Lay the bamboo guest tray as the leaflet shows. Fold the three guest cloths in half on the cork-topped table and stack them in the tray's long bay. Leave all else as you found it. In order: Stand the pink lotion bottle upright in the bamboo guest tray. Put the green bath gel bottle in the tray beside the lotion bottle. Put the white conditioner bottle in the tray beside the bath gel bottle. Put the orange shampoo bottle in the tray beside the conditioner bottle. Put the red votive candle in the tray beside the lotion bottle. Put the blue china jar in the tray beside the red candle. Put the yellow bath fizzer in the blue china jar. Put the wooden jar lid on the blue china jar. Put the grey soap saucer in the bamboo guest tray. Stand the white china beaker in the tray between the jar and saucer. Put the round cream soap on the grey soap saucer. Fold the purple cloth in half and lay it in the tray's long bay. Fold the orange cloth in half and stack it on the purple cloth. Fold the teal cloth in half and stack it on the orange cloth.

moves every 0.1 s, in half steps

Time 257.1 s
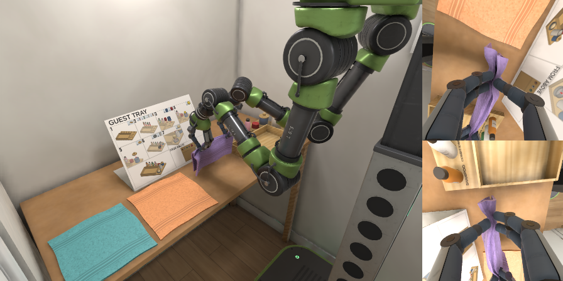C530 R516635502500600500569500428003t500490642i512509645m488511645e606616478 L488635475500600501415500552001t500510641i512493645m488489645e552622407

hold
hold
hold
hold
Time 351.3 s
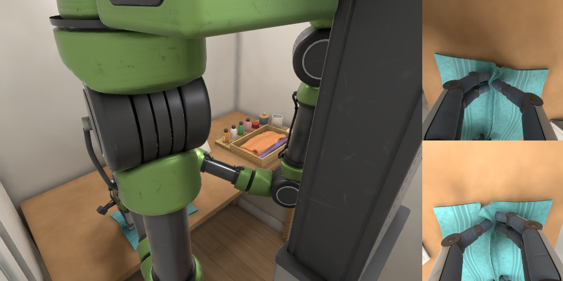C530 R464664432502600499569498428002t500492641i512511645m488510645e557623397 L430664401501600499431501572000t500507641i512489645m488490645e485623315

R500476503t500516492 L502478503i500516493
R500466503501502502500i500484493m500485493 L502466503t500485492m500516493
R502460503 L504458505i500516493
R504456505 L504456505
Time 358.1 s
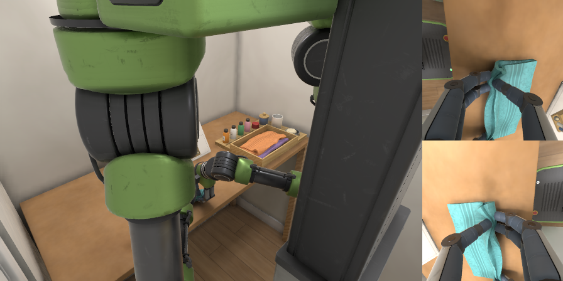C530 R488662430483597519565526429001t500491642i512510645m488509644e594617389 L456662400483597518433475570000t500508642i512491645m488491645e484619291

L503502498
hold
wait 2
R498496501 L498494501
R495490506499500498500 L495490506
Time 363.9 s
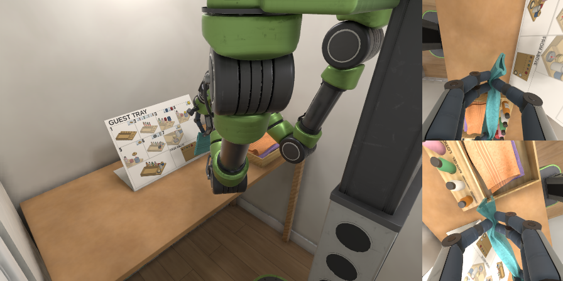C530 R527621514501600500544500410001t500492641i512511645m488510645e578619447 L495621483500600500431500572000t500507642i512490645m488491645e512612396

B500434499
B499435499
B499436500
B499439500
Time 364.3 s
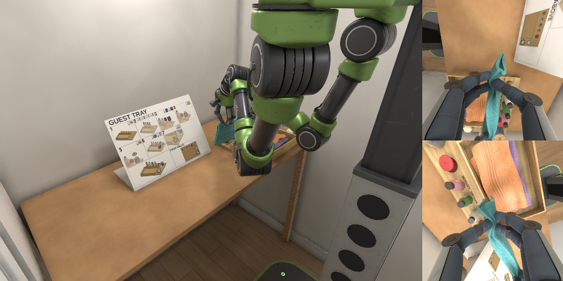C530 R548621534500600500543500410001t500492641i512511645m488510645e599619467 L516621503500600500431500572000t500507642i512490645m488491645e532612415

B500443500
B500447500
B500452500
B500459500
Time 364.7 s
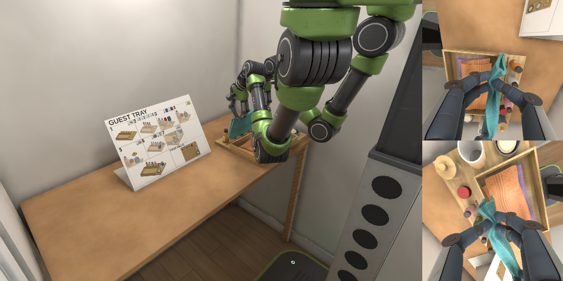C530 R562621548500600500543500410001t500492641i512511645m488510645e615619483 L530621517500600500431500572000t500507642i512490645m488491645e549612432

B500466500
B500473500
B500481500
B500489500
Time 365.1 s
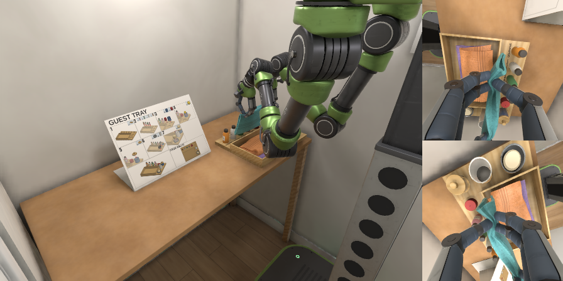C530 R571621557500600500543500410001t500492641i512511645m488510645e624619491 L539621526500600500431500572000t500507642i512490645m488491645e558612440

hold
hold
hold
hold
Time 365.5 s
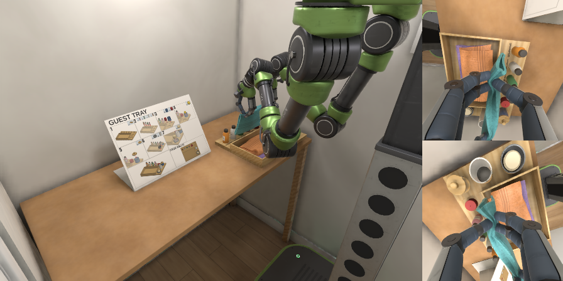C530 R571621556501600500543500410001t500492641i512511645m488510645e625619492 L539621526500600500431500572000t500507642i512490645m488491645e559612441

hold
hold
hold
hold
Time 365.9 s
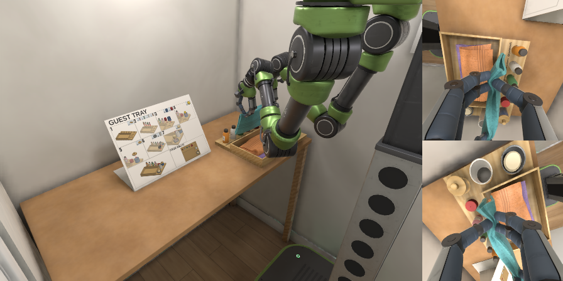C530 R572621557500600500543500410001t500492641i512511645m488510645e625619492 L539621526500600500431500572000t500507642i512490645m488491645e559612441

hold
hold
R497502500 L498504497
R492506503 L496508498501500502500
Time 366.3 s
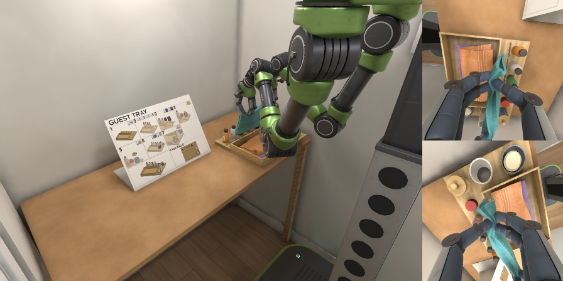C530 R571621557501600500543500410001t500492641i512511645m488510645e625619492 L539621526500600500431500572000t500507642i512490645m488491645e559612441

R486512505501500502500 L492514499
R482516509 L490520500
R478520511502500503500 L489524498504498502500
R477522512504500502500 L490528497
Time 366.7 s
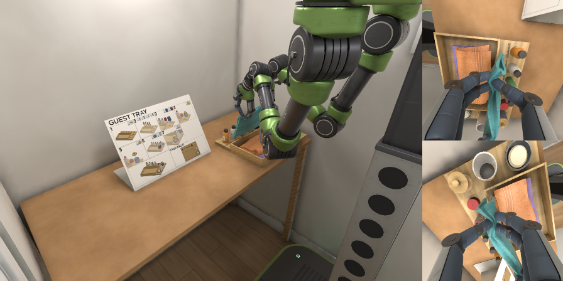C530 R568624559500600501544501410001t500492641i512511645m488510645e625619492 L538625527499600501431498572000t500507642i512490645m488491645e558613439

R478526511505500504500 L495530494505500504500
R483528508505500504500 L500530490504500505500
R493532498504500505500 L506530485504500505500
R504532489504500505500 L511526482505500504500
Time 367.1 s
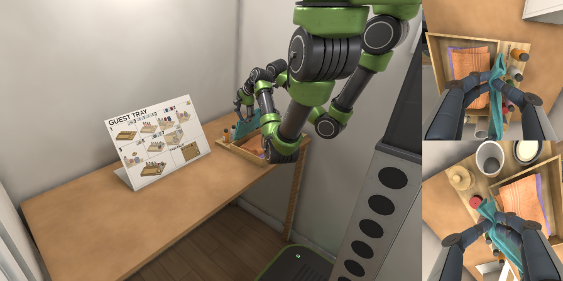C530 R566629560498600503544504410001t500492641i512511645m488510645e626620491 L538630525497600503431495572000t500507642i512490645m488491645e559615435

R514530482504500505500 L516526478505500504500
R519526478506500505500 L519524478505500504500
R522526476506500505500 L520524477504500505500
R524526475506500505500 L520522477504500505500
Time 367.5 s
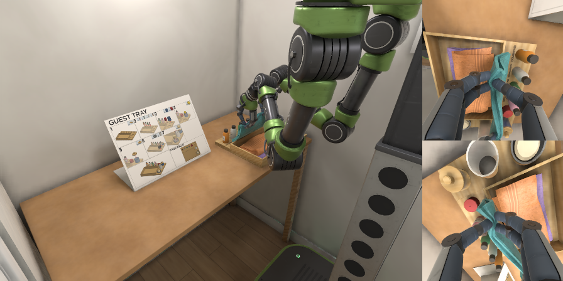C530 R568634557495600506544507410001t500492641i512510645m488510645e631622485 L540634522495600506431492572000t500508642i512490645m488491645e561617429

R524524475506500505500 L520522477504500505500
R524524475 L520520477505500504500
R524524475505500504500 L520522477505500504500
R524524475504500505500 L520522477505500504500
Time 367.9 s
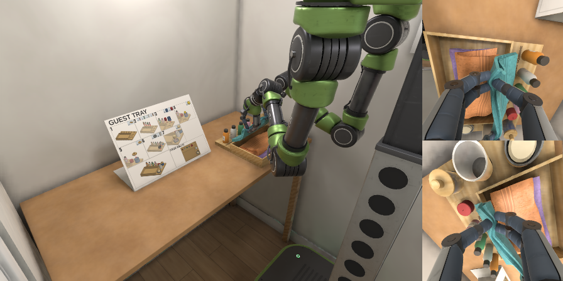C530 R572638553493599509544511411001t500492641i512510645m488510645e638623478 L544638519492599509431489572000t500508642i512490645m488491645e562619423

R522524473504500505500 L520522477504500505500
R522522473504500505500 L520522477504500505500
R524522475505500504500 L519522478505500504500
R525524474505500504500 L519524478
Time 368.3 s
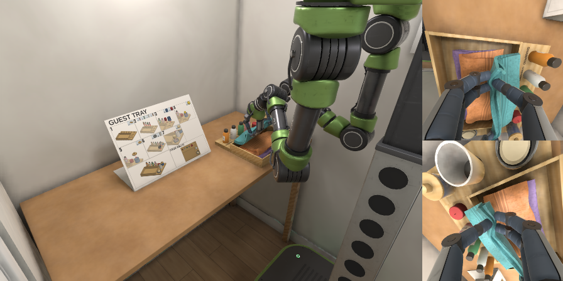C530 R576642549490599511543514411001t500491641i512510645m488509645e644623472 L547642516490599511431485571000t500508642i512490645m488491645e563621417

R525524474 L519524478504500502500
R524524475502500503500 L519524478502500503500
R524522475502500503500 L517524480504500505500
R524524475502500503500 L517526480
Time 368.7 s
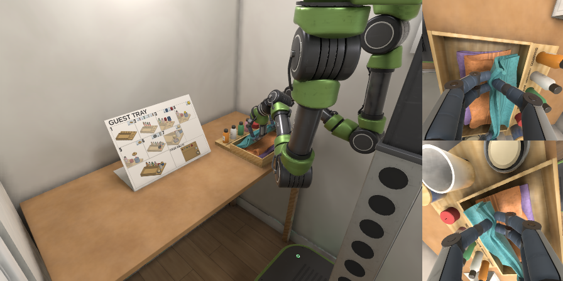C530 R580646546488599512543516411001t500491641i512510645m488509645e651622466 L550646513488598513432483571000t500508642i512490645m488491645e564622412

R525524474504500505500 L517526480505500504500
R522522473 L519524478
R522522473505500504500 L519524478504500502500
R524522475 L517524480502500503500
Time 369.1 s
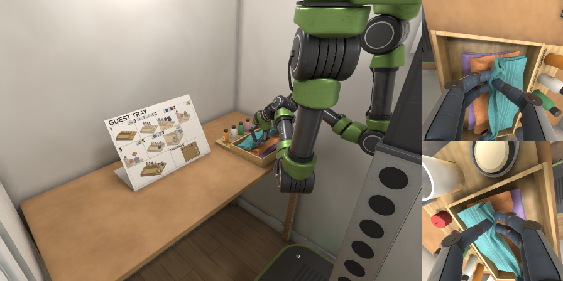C530 R583650542486598514543519412001t500491642i512510645m488509645e657621460 L552650510487598515432480571000t500508642i512491645m488491645e564622407

R522522476504500502500 L517524482502500503500
R520520477 L515520484502500503500
R517516480502500503500 L512516486
R515514484 L510514487
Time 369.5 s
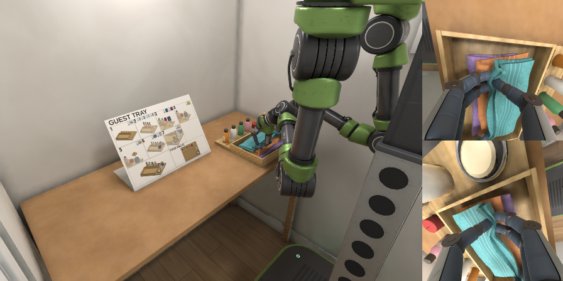C530 R586654538485598516543521412001t500491642i512510645m488509645e662619455 L555654507485598516432478570000t500508642i512491645m488491645e564623403

L508508491501500502500
hold
hold
hold
Rt500517492 Lt500483491i500516493
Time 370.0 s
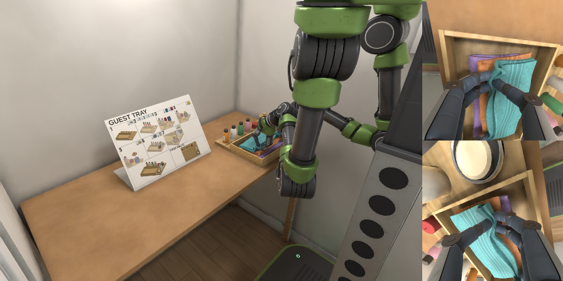C530 R587654538485598516543521412001t500491642i512510645m488509645e663618453 L556654507485597516432478570000t500508642i512491645m488491645e564623402

Rt500508496i500493496m500494497 Lt500492496i500507496m500507496
Rt500489502i500510500m500511501 Lt500511502i500490501m500490501
Rt500476504i500521502m500522502 Lt500525504i500478502m500477502
Rt500474504i500523502m500523502 Lt500527503i500476501m500476501
Rt500483502i500516501m500516501 Lt500518502i500484501m500483501
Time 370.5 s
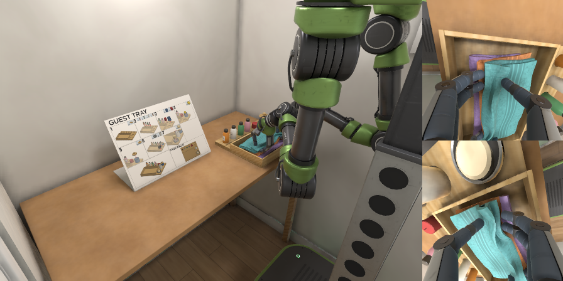C530 R587654538485598516543521412037t500472645i512527647m488527646e663618453 L556654507485597516432478570037t500528645i512473647m488473647e564623402

Ri500507500m500507500 Lt500507500i500493500m500493500
Rt500499500i500502500m500502500 Lt500501500
hold
hold
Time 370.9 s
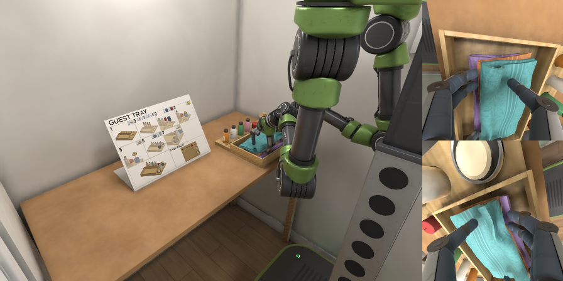C530 R587654538485598516543521412050t500466646i512533647m488533647e663618453 L556654507485597516432478570051t500534645i512467647m488467647e564623402

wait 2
R500498497
hold
R500496497 L500496497
L500494497
R502494499
R502494499 L500494500
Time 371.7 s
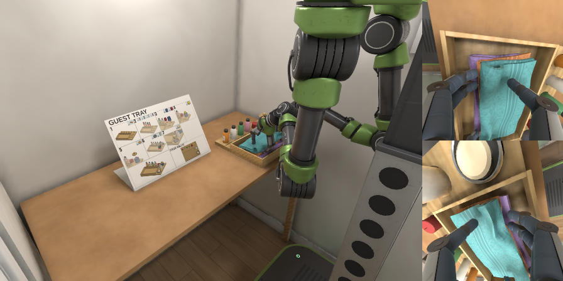C530 R587654538485598516543521412050t500466646i512533647m488533647e663618453 L556654506485597516432478570051t500534645i512467647m488467647e564623402

R502492499 L500494500
R499492498 L500492500
R499490498 L500490497
R499488498 L500488497
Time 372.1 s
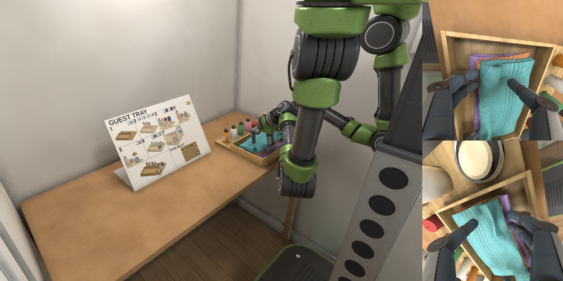C530 R587653538485598516543521412050t500466646i512533647m488533647e663618453 L555653507485597516432478570051t500534645i512467647m488467647e564623402

R500486497 L500486497
R500482497 L502482499
R500480497 L502480499
R502474499 L502474499
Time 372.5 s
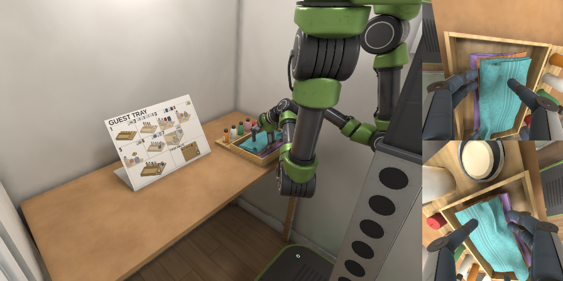C530 R587650538485597516543521412050t500466646i512533647m488533647e663618454 L556650507485597516432478570051t500534645i512467647m488467647e564623403

R502472499 L500472497
R502466499 L499466498
R500462497 L499464498
R500460497 L500458497
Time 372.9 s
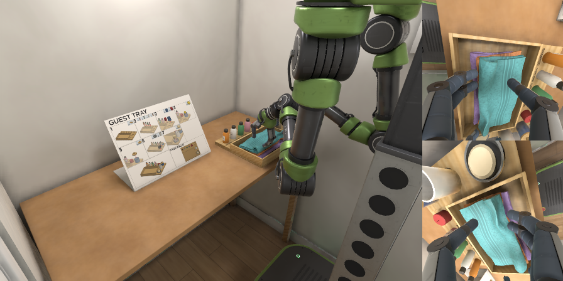C530 R587645538485597516543521412050t500466646i512533647m488533647e662619454 L555645507485597516432478570051t500534645i512467647m488467647e564623404

R500456497 L500456497
R499456498 L500454497
R500454497 L502456499
R500460497 L500460497
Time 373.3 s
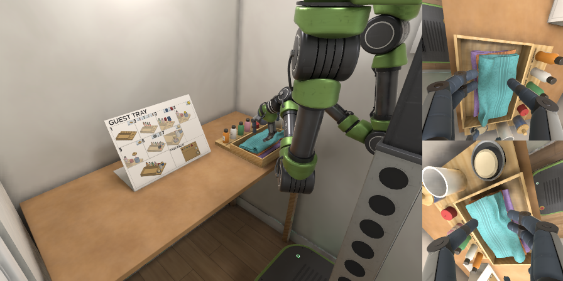C530 R587638538485597516543521412050t500466646i512533647m488533647e660619456 L555637507485597516432478570051t500534645i512467647m488467647e564622407

R502464499 L500466497
R502472499 L500472497
R502478499 L502478499
R500486497 L502486499
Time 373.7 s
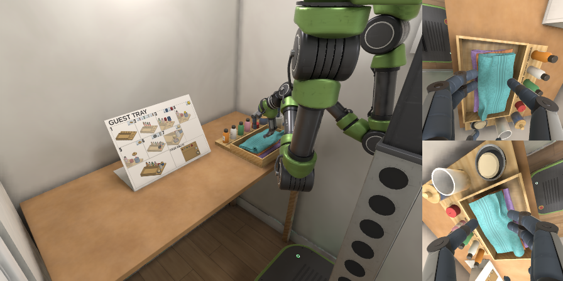C530 R587633538485597516543521412050t500466646i512533647m488533647e658620458 L555633507485597516432478570051t500534645i512467647m488467647e565622409

hold
hold
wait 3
R498504504 L496504501
R496508508500502500500 L491508504
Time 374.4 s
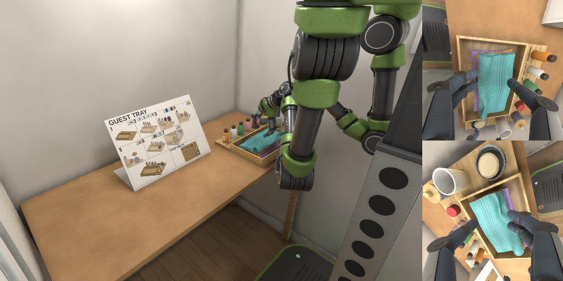C530 R587633538485598516543521412050t500466646i512533647m488533647e658620458 L555633507485597516432478570051t500534645i512467647m488467647e565622410

R495514514 L486514508
R495518516 L484518509
R493520520500502500500 L482520513
R491524522 L481522514
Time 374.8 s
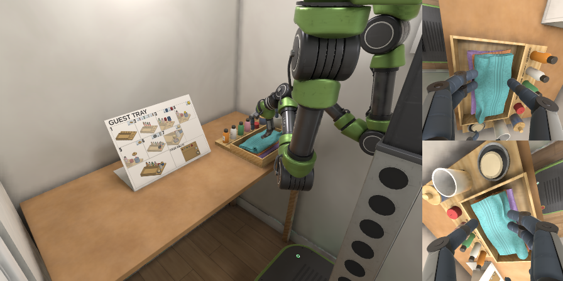C530 R586636541485598516542521412050t500466646i512533647m488533647e656621459 L553636509485598516432478570051t500534645i512467647m488467647e564622410

R491526524501504502500 L479526516
R491526524 L478526517
R491526524 L478528517
R491528522500502500500 L479528516
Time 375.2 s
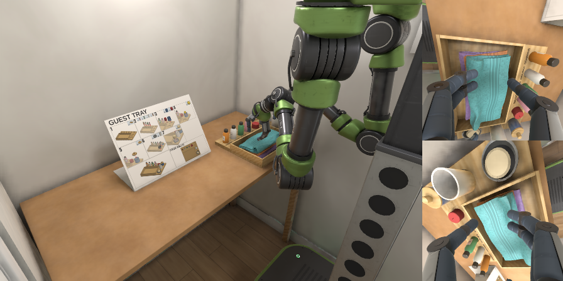C530 R585640545485597516540521411050t500466646i512533647m488533647e654621461 L549640512485598516432478570051t500534645i512467647m488467647e564622411

R495532516 L483532510
R497536510500502500500 L489534506
R502538503 L496536498
R505536496 L502536493
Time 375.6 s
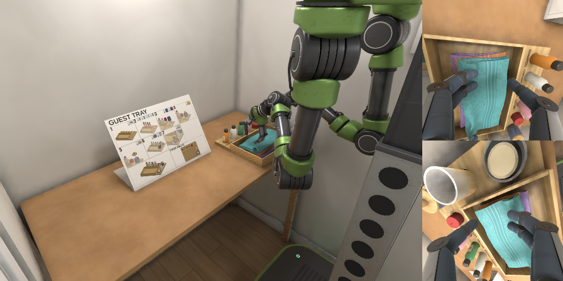C530 R584646547485598516539521410050t500466646i512533647m488533647e654621461 L547646513485598516432478570051t500534645i512467647m488467647e563622410

R510532490 L507534490
R512528486 L510530487
R512524486 L513524488
R512520486 L513520488
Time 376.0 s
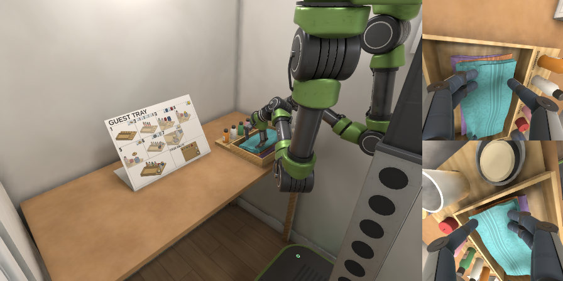C530 R585651546485598516539521410050t500466646i512533647m488533647e656620458 L548651512484597516432478570051t500534645i512467647m488467647e563622407

R509514488 L512516489
R508510491 L507512490
R505506494
L502502496
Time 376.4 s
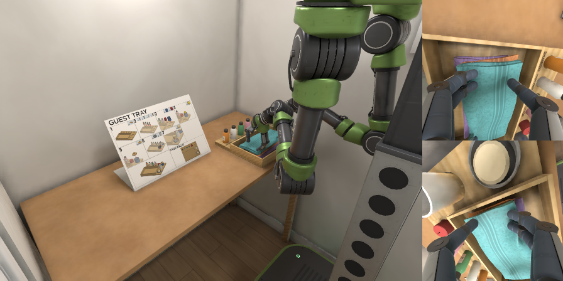C530 R587653545485597516539521410050t500466646i512533647m488533647e658620456 L550653510484597516432478570051t500534645i512467647m488467647e563623405

hold
hold
hold
R502492496 L502490496
R502482496 L502482496
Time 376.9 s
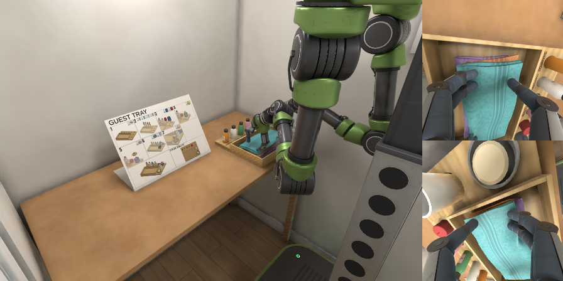C530 R587653544485598516539521410050t500466646i512533647m488533647e658620456 L550653510485597516432478570051t500534645i512467647m488467647e564623405

R504468495 L504470495
R504458492 L505460494
R504448489 L508448491
R505440484 L513440488
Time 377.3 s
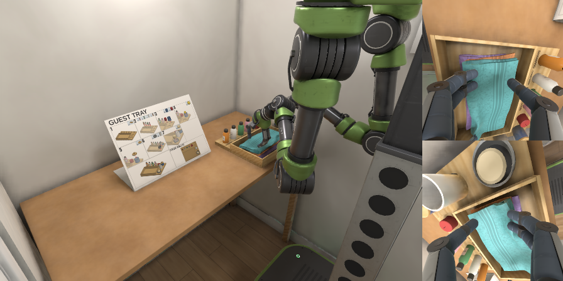C530 R587646543485597517539521410050t500466646i512533647m488533647e658620457 L551646510485597516432478570051t500534645i512467647m488467647e564622406

R504436479 L515434484
R505434474 L518434481
R505440474 L517440482
R505446476 L515446484
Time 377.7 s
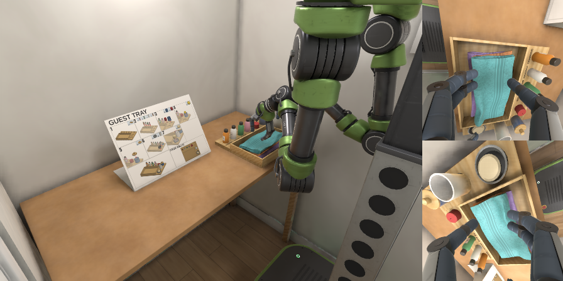C530 R588636540485597517539521410050t500466646i512533647m488533647e658620457 L553636507484597516432477570051t500534645i512467647m488467647e564622408

R503456480 L513456488
R504466485 L512466489
R502478489 L508478491
hold
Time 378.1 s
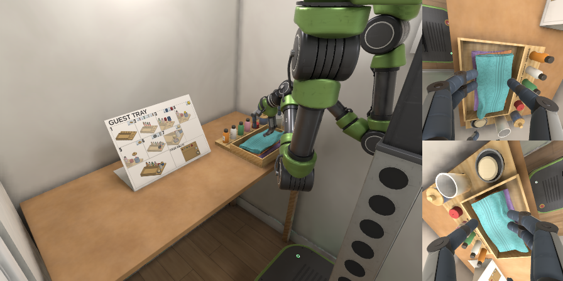C530 R588631538485597517539521410050t500466646i512533647m488533647e658620458 L555631506484597516432478570051t500534645i512467647m488467647e565622409

hold
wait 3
R502498499
R502492499e500494500 L502492499e500494500
R502480499e500482500 L502482499e500482500
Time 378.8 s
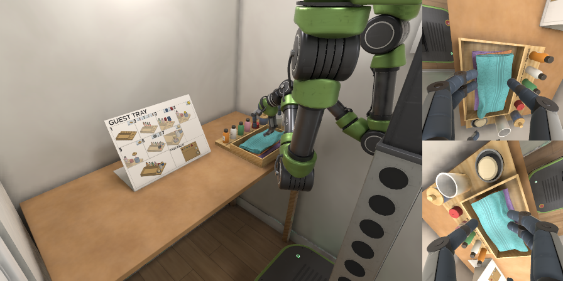C530 R588631538485598516539521410050t500466646i512533647m488533647e658620459 L555631505485597516432478570051t500534645i512467647m488467647e565622409

R500466497e500468500 L502466499e500468500
R500452497e498456501 L500454497e500456500
R500440497e495450504 L500440497e500448503
R500434497e494448505 L500434497e501444504
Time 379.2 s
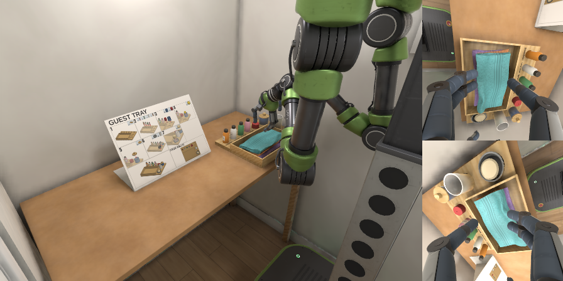C530 R588624538485598516539521410050t500466646i512533647m488533647e657614459 L555624506485597516432478570051t500534645i512467647m488467647e565616410

R500436497e495446504 L500436497e500444503
R500440497e498446501 L500440497e500444500
R500444497e500444500 L500444497e500444500
R500444497e500444500 L500444497e500444500
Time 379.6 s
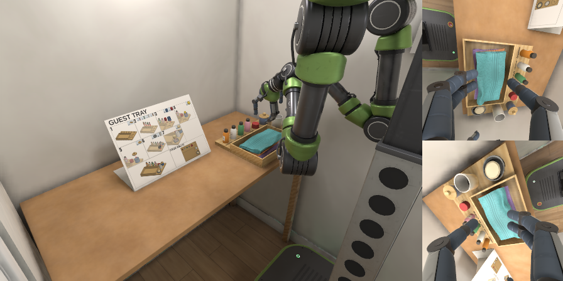C530 R588614538485598516539521410050t500466646i512533647m488533647e657605460 L555614505485597516432478570051t500534645i512467647m488467647e565607410

R500444497e500444500 L500444497e500444500
R500442497e500444500 L500442497e500444500
R500444497e500444500 L502444499e500444500
R502444499e502444499 L502444499e499444498
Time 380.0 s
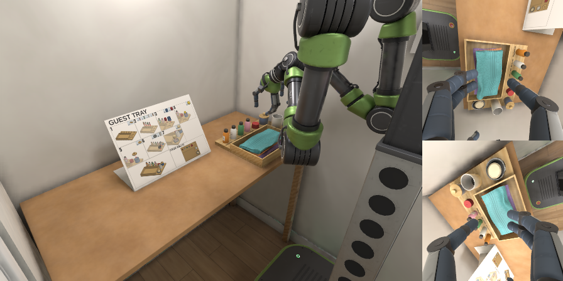C530 R588604538485598516539521410050t500466646i512533647m488533647e657596460 L555605505485597516432478570051t500534645i512467647m488467647e565597410

R502444499e502444499 L502444499e499444498
R502442499e500444500 L500442497e499444498
R500444497e500444500 L500444497e499444498
R500444497e502444499 L500444497e499444498
